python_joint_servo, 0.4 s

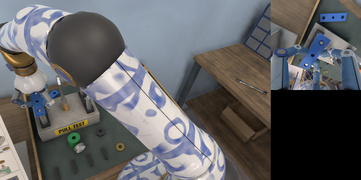R joints -47 42 -26 82 18 62 109, 521 270 925, -1 -2 -100, -1 -100 2, 30, tips 0 -29 133, 16 12 131, -16 12 131. Torso joints 516. Base. Camera 42 229 1453, 56 -40 -73, -47 -88 11
arm.servo_j([-0.821, 0.734, -0.445, 1.423, 0.315, 1.075, 1.902])
arm.gripper.move(0.030)
arm.move_thumb(0.000, -0.029, 0.133)
arm.move_index(0.016, 0.012, 0.131)
arm.move_middle(-0.016, 0.012, 0.131)
torso.move(0.516)
base.move(0.000, 0.000, 0.000)

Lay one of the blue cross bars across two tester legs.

arm.servo_j([-0.820, 0.730, -0.446, 1.423, 0.315, 1.077, 1.900])
arm.gripper.move(0.033)
arm.move_thumb(0.000, -0.031, 0.135)
arm.move_index(0.018, 0.012, 0.131)
arm.move_middle(-0.018, 0.012, 0.131)
